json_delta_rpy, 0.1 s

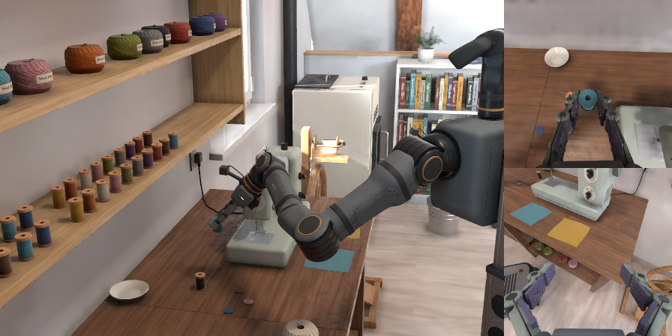R 633 -245 162, 27 75 -60, 95 -30 6, 106. L 532 524 189, 45 51 -73, 75 -66 0, 27. Camera -957 1240 889, 83 -46 -31, -50 -87 -3

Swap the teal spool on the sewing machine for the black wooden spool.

{"right": {"position": {"x": 0.0, "y": 0.0, "z": -8.9}}, "left": {"position": {"x": 0.1, "y": 0.3, "z": -9.3}, "grip": 0.00}}
